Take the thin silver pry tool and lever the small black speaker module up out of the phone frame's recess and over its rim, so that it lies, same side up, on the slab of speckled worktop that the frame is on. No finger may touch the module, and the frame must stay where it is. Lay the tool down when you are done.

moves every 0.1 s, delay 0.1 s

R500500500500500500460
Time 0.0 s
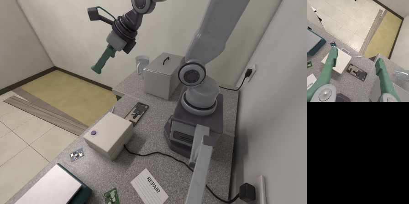C543 R460550356434574513516497599100

R500499500502498500460
R500498500505494500460
R499498501509489498460
R497499502514485497460
R496501502517481495475
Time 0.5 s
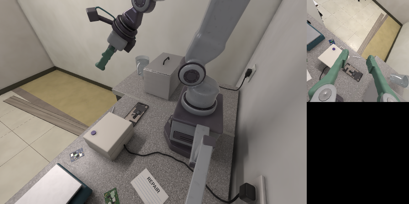C543 R459550357434574513500483599034

R496505503519477493500
R496508504520476492500
R496509504519475492500
R496510503518475491500
R496510503518475491500
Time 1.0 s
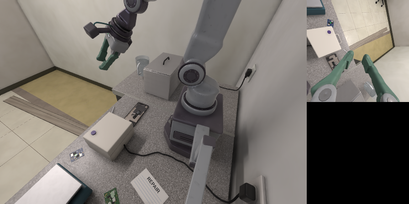C543 R457553359440579511458457580025

R496510503518474492500
R496511504517473492500
R496511503516473492500
R496511503515473493500
R496511503515472493500
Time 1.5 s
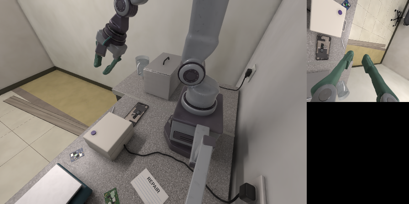C543 R455560360448585508419448527025

R497512503515472493500
R497512503514472493500
R497512503513471493500
R496512503513471494500
R496512503513471494500
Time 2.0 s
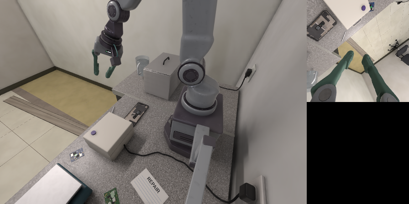C543 R453565362456590505413458473025

R497513502512470494500
R497513502511470494500
R497513503510470495500
R496513503510469495500
R497514503509469496500
